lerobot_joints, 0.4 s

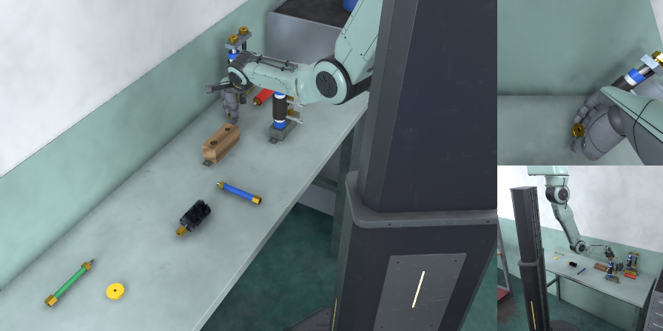R joints -40 17 60 -24 -45 40, 561 348 20, 0 0 -100, 98 21 0, 26, tips 20 34 148, 30 78 150, 8 80 150, -13 48 79. Torso joints 831. Base. Camera -738 289 952, 75 1 -66, -1 -100 -3
{"j1.pos": -39.8, "j2.pos": 16.6, "j3.pos": 59.6, "j4.pos": -23.5, "j5.pos": -44.9, "j6.pos": 39.7, "grip.pos": 23, "thumb_x.pos": 19.6, "thumb_y.pos": 34.1, "thumb_z.pos": 148.0, "index_x.pos": 30.4, "index_y.pos": 78.4, "index_z.pos": 149.7, "middle_x.pos": 7.9, "middle_y.pos": 80.1, "middle_z.pos": 149.5, "ring_x.pos": -13.3, "ring_y.pos": 48.4, "ring_z.pos": 79.3, "t1.pos": 831.2, "forward.pos": 0.0, "left.pos": 0.0, "turn_left.pos": 0.0}

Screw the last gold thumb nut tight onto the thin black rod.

{"j1.pos": -39.8, "j2.pos": 16.7, "j3.pos": 59.3, "j4.pos": -23.6, "j5.pos": -44.7, "j6.pos": 39.9, "grip.pos": 6, "thumb_x.pos": 20.6, "thumb_y.pos": 48.2, "thumb_z.pos": 144.5, "index_x.pos": 29.3, "index_y.pos": 70.5, "index_z.pos": 147.6, "middle_x.pos": 7.8, "middle_y.pos": 73.2, "middle_z.pos": 147.3, "ring_x.pos": -13.3, "ring_y.pos": 48.5, "ring_z.pos": 73.3, "t1.pos": 831.2, "forward.pos": 0.1, "left.pos": 0.0, "turn_left.pos": 0.0}
